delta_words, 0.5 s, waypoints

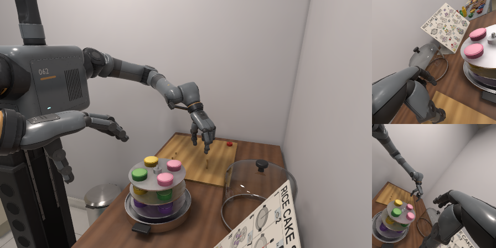R -183 212 391, 35 86 37, 60 -51 62, 96, tips 17 -13 122, 29 106 123, 6 107 125, -18 107 121. L 66 385 782, 1 100 -1, -61 1 79, 40, tips 17 -8 123, 27 -84 125, 6 -44 75, -13 -40 66. Base. Camera 544, 0 35 94, 100 -1 0

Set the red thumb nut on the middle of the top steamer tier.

R right 0 L right 94 down 43 away 167 ccw 20 open 1t501500500i500500500m500500500r500500500 B500500500
